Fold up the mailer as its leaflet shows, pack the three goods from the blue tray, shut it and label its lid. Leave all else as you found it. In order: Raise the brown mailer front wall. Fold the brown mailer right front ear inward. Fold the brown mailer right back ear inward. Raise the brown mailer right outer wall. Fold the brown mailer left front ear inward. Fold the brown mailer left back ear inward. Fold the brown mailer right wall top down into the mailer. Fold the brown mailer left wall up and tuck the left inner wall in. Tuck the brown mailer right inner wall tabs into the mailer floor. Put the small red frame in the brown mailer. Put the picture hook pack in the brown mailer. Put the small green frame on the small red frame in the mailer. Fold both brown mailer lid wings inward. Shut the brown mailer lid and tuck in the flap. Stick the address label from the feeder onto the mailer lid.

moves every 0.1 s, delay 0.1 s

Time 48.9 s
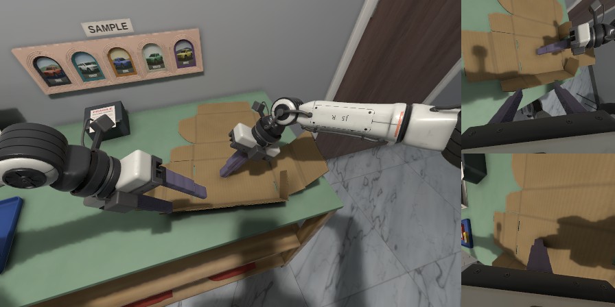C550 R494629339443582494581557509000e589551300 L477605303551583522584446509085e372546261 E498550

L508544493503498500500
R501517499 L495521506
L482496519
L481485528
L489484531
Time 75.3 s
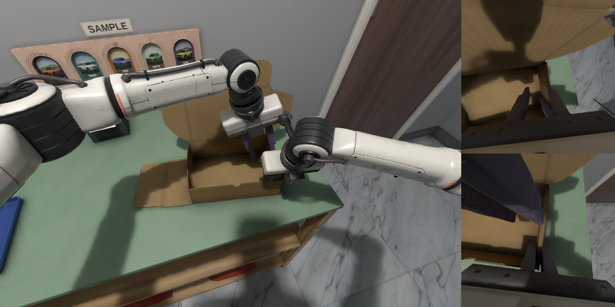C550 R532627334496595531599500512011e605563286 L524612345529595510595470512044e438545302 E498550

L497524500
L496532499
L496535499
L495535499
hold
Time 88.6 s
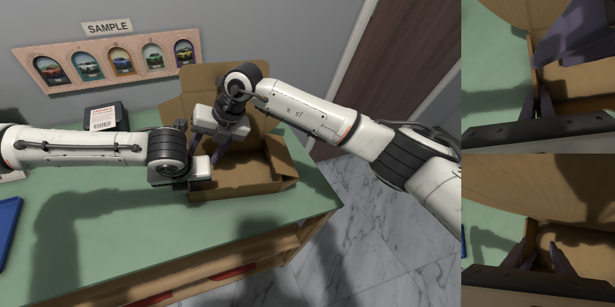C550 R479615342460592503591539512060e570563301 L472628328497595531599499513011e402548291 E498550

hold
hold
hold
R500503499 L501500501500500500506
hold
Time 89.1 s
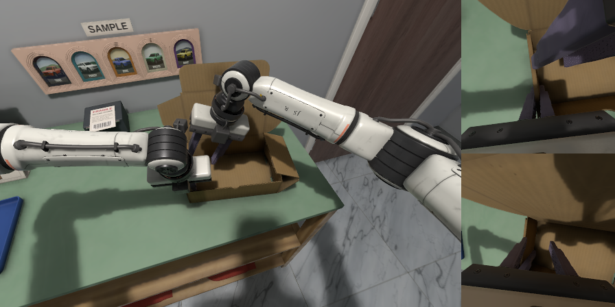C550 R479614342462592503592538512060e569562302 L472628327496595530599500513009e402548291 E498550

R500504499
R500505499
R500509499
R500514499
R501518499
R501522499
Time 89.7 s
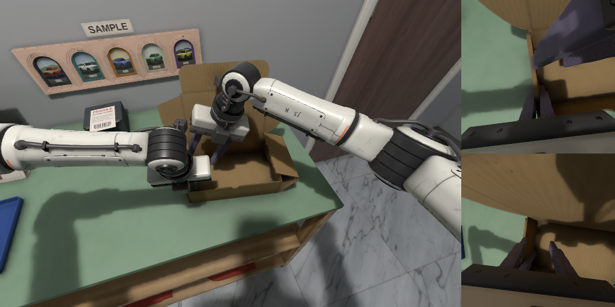C550 R479615342461592504592538512060e569563302 L472628328496595530599500513009e402548292 E498550

R502525499
R502527499
hold
hold
hold
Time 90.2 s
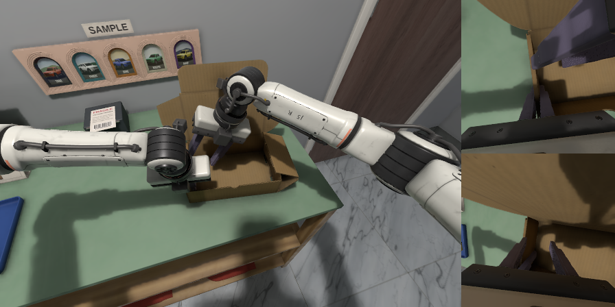C550 R478616343457590503590543513061e570564301 L471629328497595530599499513009e402549292 E498550

hold
hold
hold
R503525499
hold
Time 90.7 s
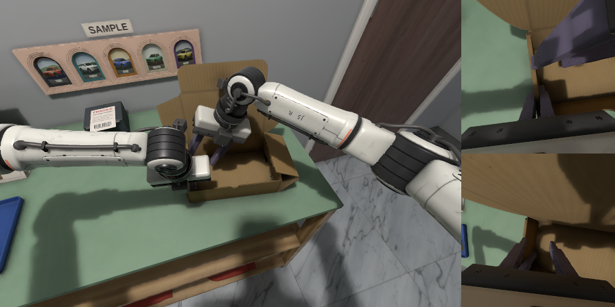C550 R478616343456590503589543513061e570565301 L471628328497595530599499513009e402549292 E498550

hold
hold
hold
hold
R503526499 L502504501
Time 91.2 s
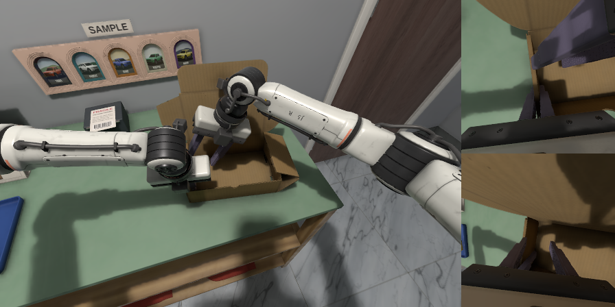C550 R478616343456590503589543513061e570565301 L471628328497595530599499513009e402548292 E498550

R503528499 L502507500
R503529499 L502510500
R503530499 L502511500
hold
hold
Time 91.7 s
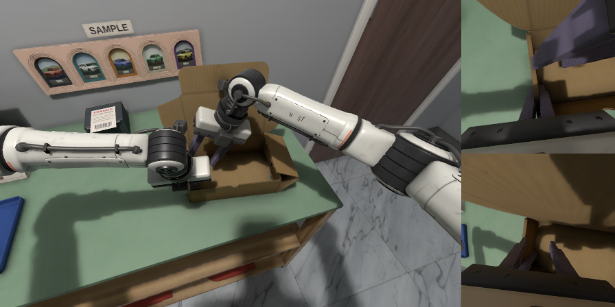C550 R478617343456590503589543513061e570565301 L471629329497595531599499513009e402549292 E498550

hold
R504513498500501489503 L502508500
R506498497500500486500 L502507500
R508484496500499487500 L501505500
R513475495500499491500 L501503500
R527475499502500497500 L501502500
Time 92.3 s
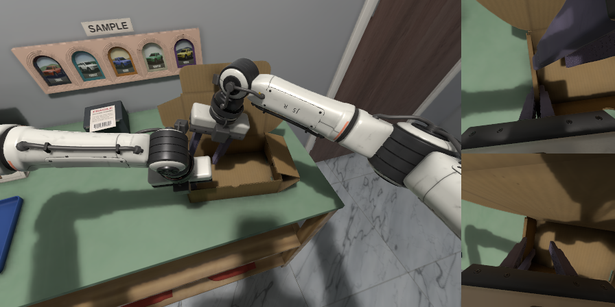C550 R480614342464593503593535512060e568560302 L472629328496595531599500513009e403549291 E498550

R542484502503501501500e539499493
R550489502503501503500 L500501500
R551490502503501504500
R550491501503502505500
R550492500503502505500
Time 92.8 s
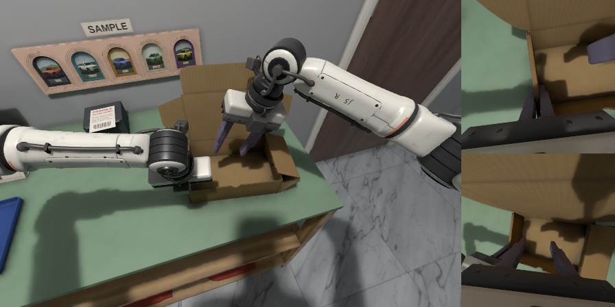C550 R502604341464593508593535513064e588558298 L472629328496595531599500513009e403549291 E498550

R550496498503502504500
R549498497504502505500
R549501495505502505500
R549504493505503506500
R546507492504503506500
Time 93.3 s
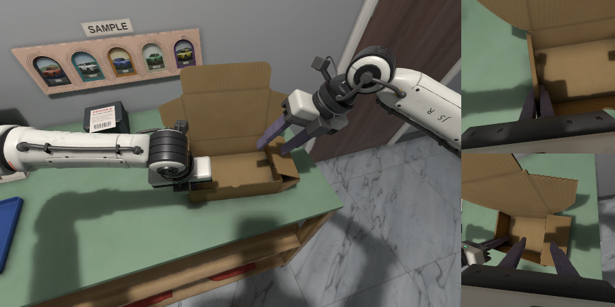C550 R529601340456588517590543512064e614558281 L472629328496595531599500513009e403549291 E498550

R540513492504502506500
R522527495502501508500
R503539498500501509500
R489532498
R481516497499500502500
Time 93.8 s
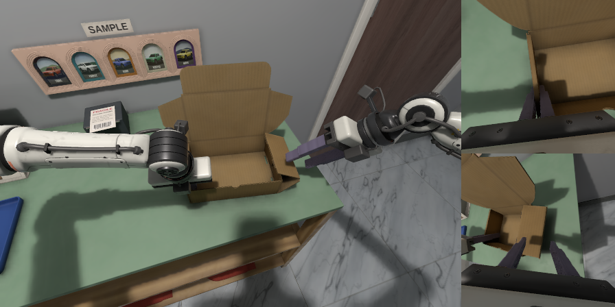C550 R544612337444580524583554512064e627559261 L472629328496595531599500513009e403549291 E498550

R480501497
R482493498500500499500
R482490498500500496500
R483491498501500494500
R483494498501500492500
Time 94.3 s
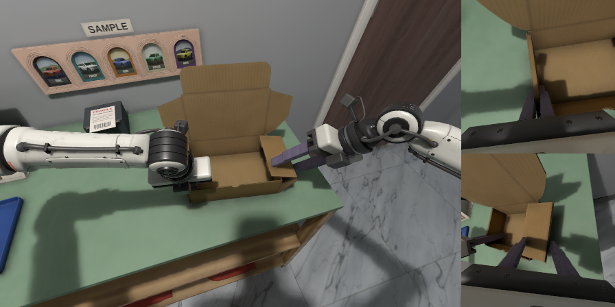C550 R535613336445580523583554511064e624562266 L472629328496595531599500513009e403549291 E498550

R483497498501500491500
R484500498501500488500
R486503498502500486500
R493505499502500485500
R500507500502500484500
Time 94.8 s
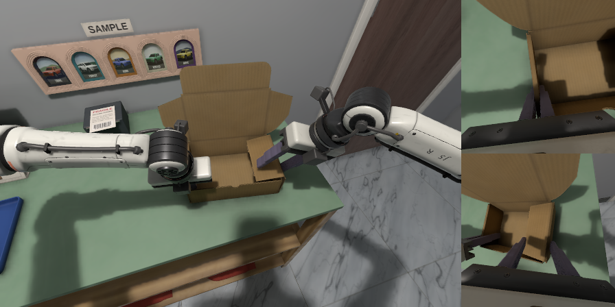C550 R526612335462589526592536513064e615563277 L472629328496595531599500513009e403549291 E498550

R503509500502500484500
R502510500502500484500
R502508500502500484500
R502507501502499485500
R506510501501500491500
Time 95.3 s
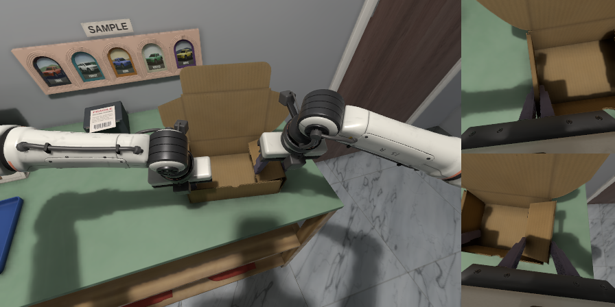C550 R527616334490595529599506513064e603563288 L472629328496595531599500513009e403549291 E498550

R509514501
R511519501500500500500
R511521501
R507518501
R503515501
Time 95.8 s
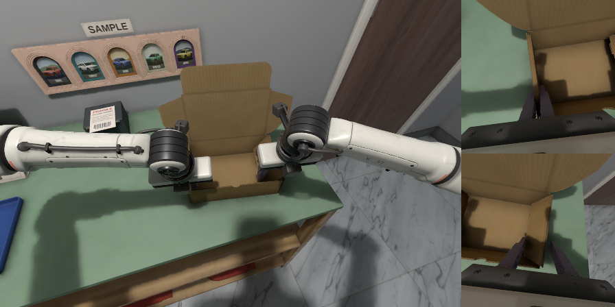C550 R531624335497595531599498514064e602565288 L472629327496595531599500513009e403549291 E498550

R502509500
hold
R500501500
hold
R500500500500500500496 L500501500499500500540
R502500499 L500501500499500500540
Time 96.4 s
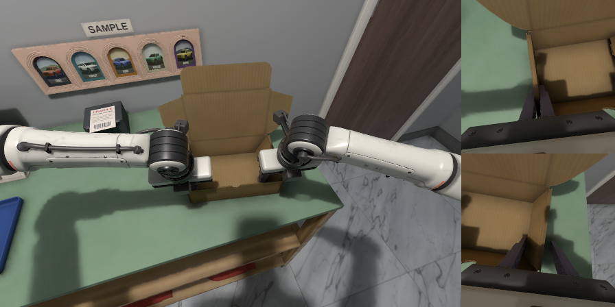C550 R531628335497595531599498514064e603566287 L472629327496595531599500513009e403549291 E498550

R503500499500501500500 L500501500500500500540
L500501500500500500539
R501499500500500499496
hold
R500499501500500500496 L500497499
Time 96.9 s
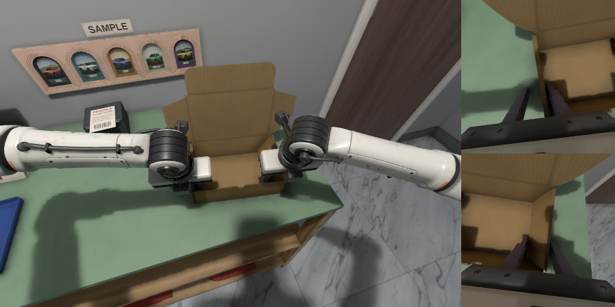C550 R532628335498595531599498513056e603566286 L472629327496595530599500513049e403549291 E498550

R500500500 L502478493
R500499500500500500496 L503458488e497478502
L504450487e496474502
R500498500500500500496 L507454491499500498500e500476502
R500498500 L517470505496500493500e502488502
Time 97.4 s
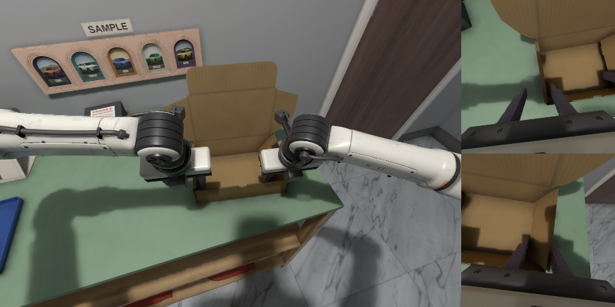C550 R532627335498595531599498513048e603566286 L473615323497595531599499512060e402542292 E498550

R500498500500500500496 L526485521493501489500
L532495531491502486500
R500500500500500500496 L535499535491502485500
L537500534492501485500
R500500500500500500496 L540502530493501487500
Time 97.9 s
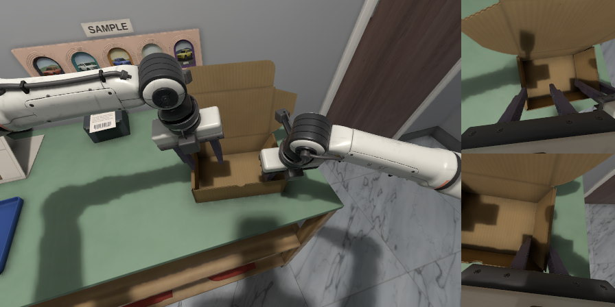C550 R532627335498595531599498513037e604565286 L487606334517597518597481512060e406541294 E498550

L545504522496501492500
R500501500500500500496 L551507513499501496500e543503513
R500502500 L554508509
R500502500500500500496 L550509507
R500502500 L535515504
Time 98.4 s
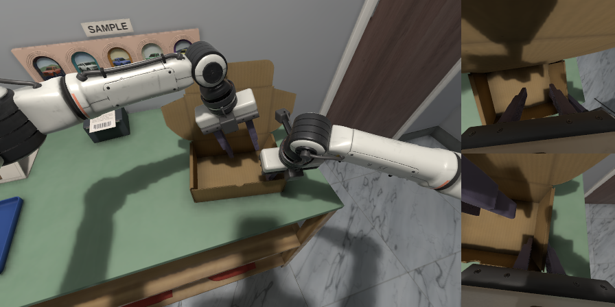C550 R532627335498595531599498513029e604566286 L509608344530595510594469512060e427545301 E498550

R500502500500500500496 L518520502
L506521501
R500501500500500499496 L501519501
R500503500 L497521500
R498506500500500500496 L497525499
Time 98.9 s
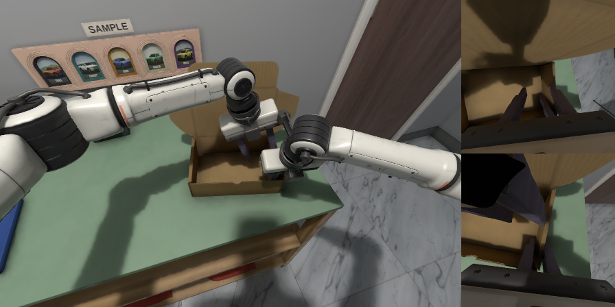C550 R533628335498595531599498513019e604566286 L522615346531594511594468512060e437549301 E498550

R499509499 L496525499
R499509500500500500496 L502512500
hold
hold
R499506499499499499497
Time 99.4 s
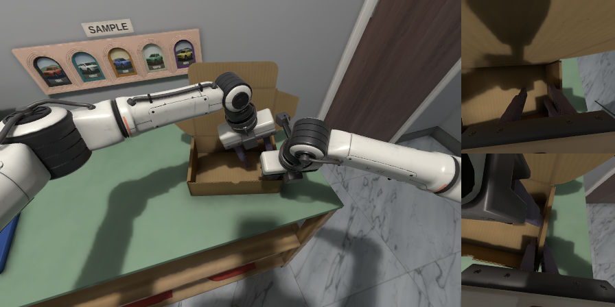C550 R532629335497595531599499512013e604567286 L521622346530595511594469512060e437553301 E498550

R499506499499499499497
R499506499499499500497
hold
R498506499500499499497
L501498500
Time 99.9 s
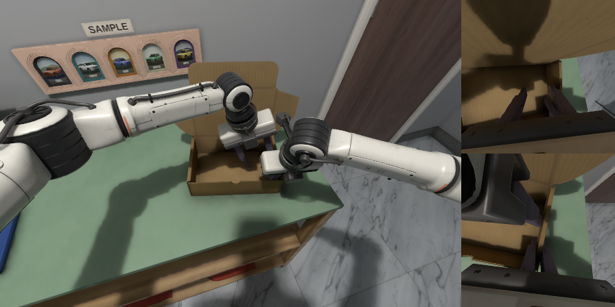C550 R533629335498595531599498512011e604566286 L521622346530595511594469512060e437552301 E498550

R499504500499501500500 L500489501500503500500
R500502500499503500500 L500479503500505500500
R501501500500504500500 L502474504500506499500e501485503
R502500500500504499500 L504478502500505499500
R501499501500503499497 L506487502
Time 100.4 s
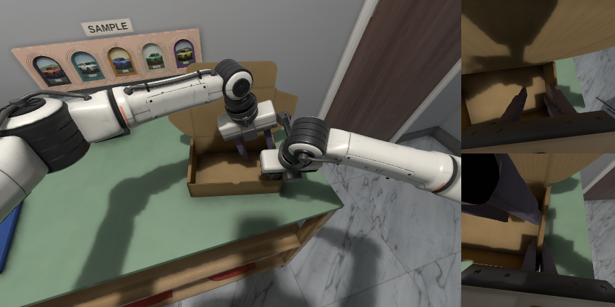C550 R533629335499595531600499508009e603567286 L521616347530595509595470508060e437549301 E498550

L507496501500501500500
R501500501 L506498501
L504498500
L502499500
hold
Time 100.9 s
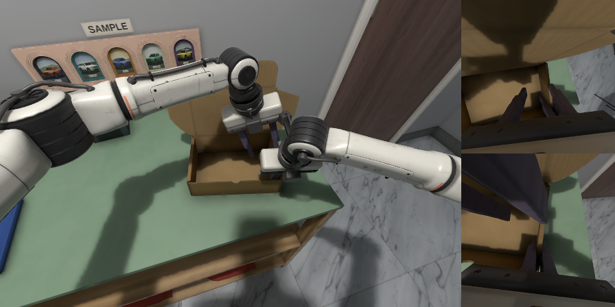C550 R533629335500595531600499504009e603567286 L524611347531595508595469504060e440547301 E498550

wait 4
L500501500
R501500500 L500500499
R501500499 L501499499
hold
hold
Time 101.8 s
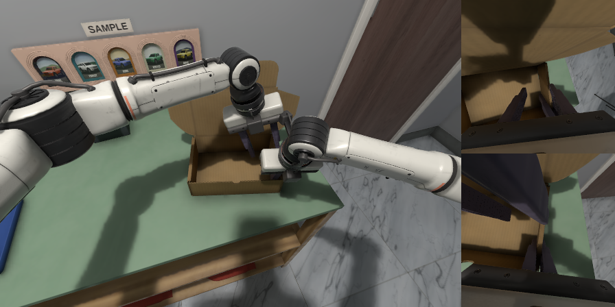C550 R533629335500595531600499504009e603567286 L525611347531595508595469504060e440547301 E498550

hold
L500505500
L500510500
L499514500
L499515500
R500501500 L498520500
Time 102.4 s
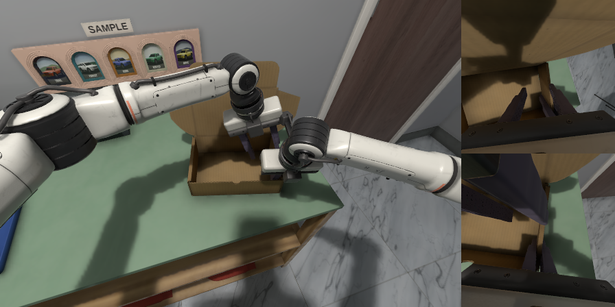C550 R533629335499595531600500504009e603567286 L525614347532594509595468504061e440548301 E498550

R500504500 L497525500
R500506500 L496528500
R500508500 L496529500
R500509500 L496529500
L496529500
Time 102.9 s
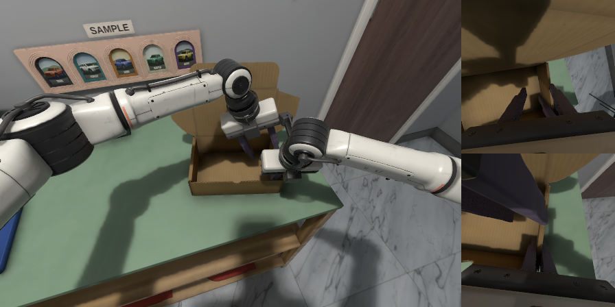C550 R534629336499595531600500504009e604567287 L525615348537593509593463503061e438551302 E498550

hold
hold
hold
hold
hold
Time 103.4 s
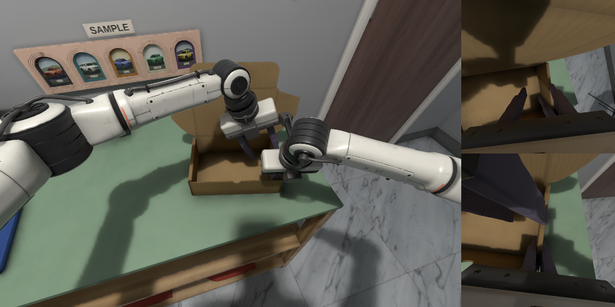C550 R534629336499595531600500504009e604567287 L525615348538592509592462503061e438551302 E498550

hold
hold
hold
R500507500 L495528500
R500505500
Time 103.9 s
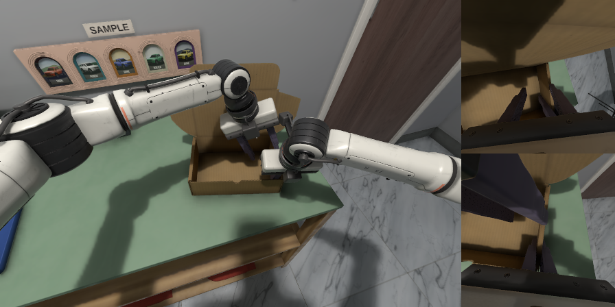C550 R534629336499595531600500504009e604567287 L525615348538592509592462503061e438551302 E498550

R500504500 L494528500
R500503500
hold
L494528500
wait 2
R500501500500500498505
hold
R500499500
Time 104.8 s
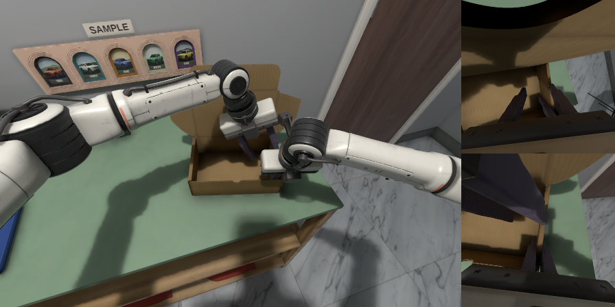C550 R534629336500595531600499504009e603567287 L525615348538592508592462503062e437551301 E498550

hold
L493527500
hold
R500501502
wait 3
R500502502499500500540 L493511500
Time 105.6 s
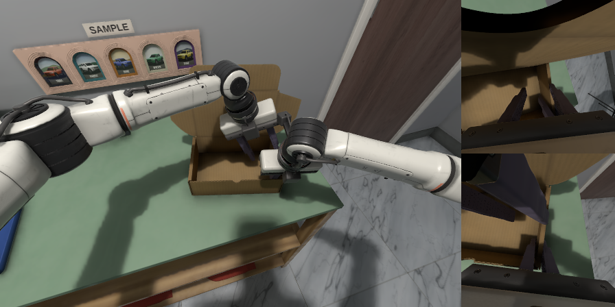C550 R534628335501595531600498504014e603567287 L525615348538592509592462503062e437552301 E498550

R500502502499500500540 L492495500e507486503
R501501501500500500540 L492480499e505479505
R501496499500500500540 L489468498501500506500
R501478493500500500529 L472473494500500507500
R500459488 L454482493499500508500
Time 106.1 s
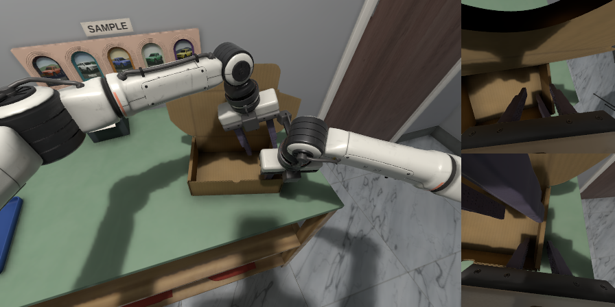C550 R533628335501595531600498504054e603566287 L521607347531595508595469504060e437545302 E498550

R500449485 L445486492499500509500
R500452485e501485506 L445487491500500509500e465484495
R501471490 L447488490499500509500
L452489491499500508500
L469493495499500506500
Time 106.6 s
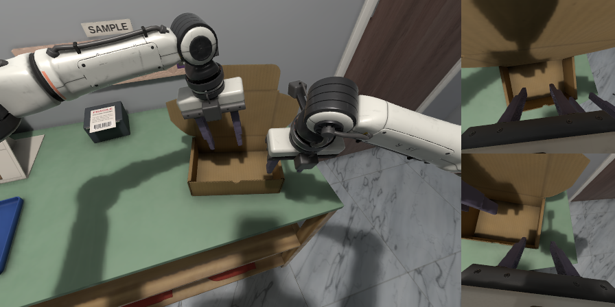C550 R534606328500595531600498504064e604559289 L494599342516598508599484504060e419537299 E498550

L486497498
L496500499
hold
R500500500
hold
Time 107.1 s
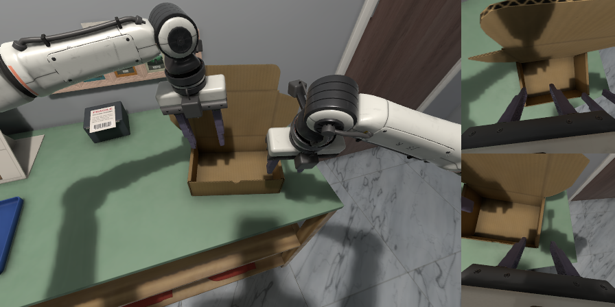C550 R534606328501595531600498504064e604559289 L486597341510599507599489504060e414535298 E498550

R502499499500501500472 L496501499500500500540
R512495493499508501500 L477502496499499502540
R524491487497515502500e519490490 L458504493497499504540
R529489483496517503500e523483487 L449505490496499504540
R529488483496518503500e522484486 L447506489497498504540
R529488483496518502500e522482485 L447505489497498504532
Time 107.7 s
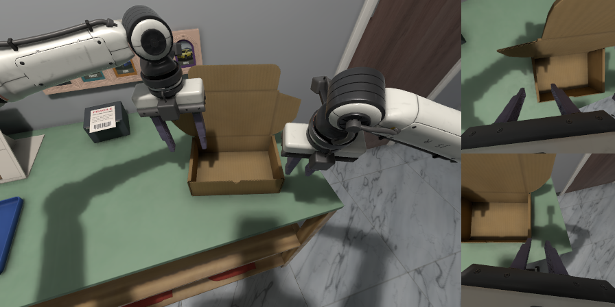C550 R542603323503596527599501487036e611555285 L471598338506600504600494506079e404536293 E498550

R529488483496518502500e522482483 L449505488497498503500
R529488483496518503500 L450505486498499503500
R529488483495518503500 L450505485498499503500e469498474
R529489483495518502500 L451504484499498502500e469496470
R529489483496518502500 L451503482499498501500
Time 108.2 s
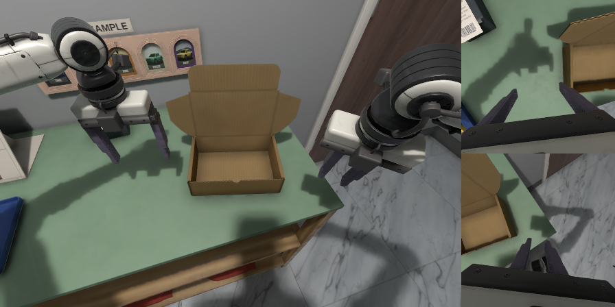C550 R558595314505598519589504454036e622547275 L443600331501600501600499509111e386535280 E498550

R528488482496517502500 L451503481
R528488482496517502500 L452504481499499500500
R529488484496518502500 L452504481500498500500
R529488483495518502500 L452504481500498501500
R528488483496518503500 L452504481499498501500
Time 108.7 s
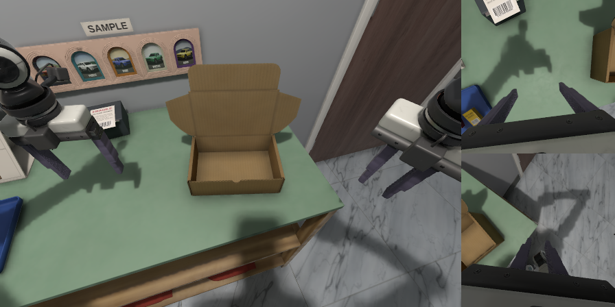C550 R574589305506599510568503427036e632541260 L416602321501600500599499512111e371536260 E498550

R528488483496518503500 L452504481
R528488483496518502500 L451504481500498500500
R526489484496516502500 L451504481
R516493491497510501500 L452504481500499501500
R505498497 L452504481499499501500
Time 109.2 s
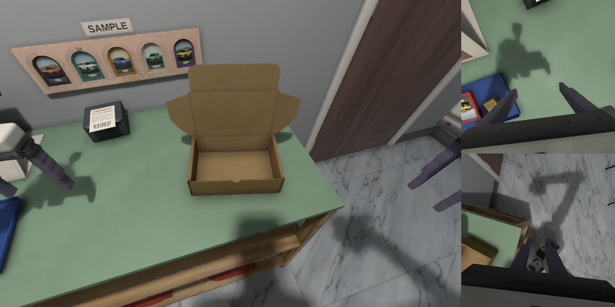C550 R589582296502600501541500409036e637535242 L390604310501600500599499515111e364536239 E498550

L452504482500498501500
L452504481500498500500
L452503480500498500500
L452503481
L452504481500498501500
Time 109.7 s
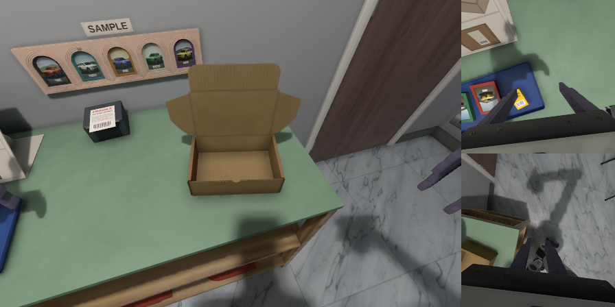C550 R590582295502600500538499407036e637535242 L364606300501600500598499518111e363535224 E498550

L451504481
L451504481500499501500
L452504481500498501500
L453504481
L454505482500499501500
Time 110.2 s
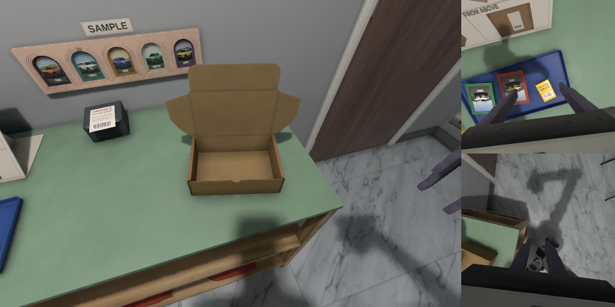C550 R590582295502600500538499407036e637535242 L337608289501600500598499521111e363534219 E498550

L463511485499499501500
L475518490499499501500
L486515495
L493508498
hold
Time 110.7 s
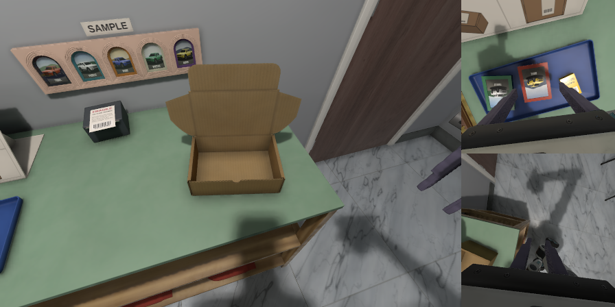C550 R590582295502600500538499407036e637535242 L320614282501600500597499522111e363534222 E498550

hold
hold
L498511500500499500496
L496521500
L497524500
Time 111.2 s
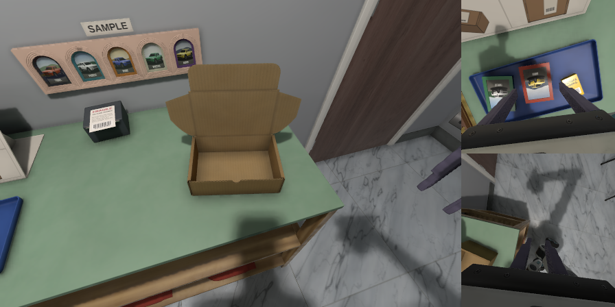C550 R590582295502600500538499407036e637535242 L319617282500600500597500523111e362535223 E498550

L499521500
L500518500
L500516500
L500510500
L500504500
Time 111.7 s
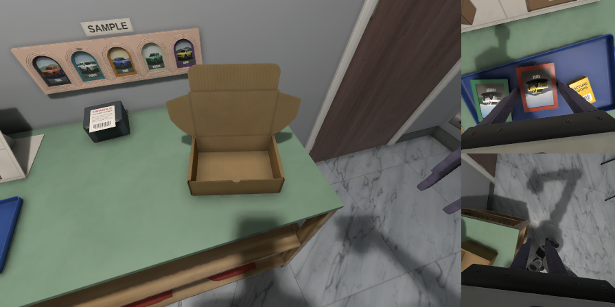C550 R590582295502600500538499407036e637535242 L318628282500600500597500523107e363537226 E498550

hold
hold
L500500500500500500495
hold
hold
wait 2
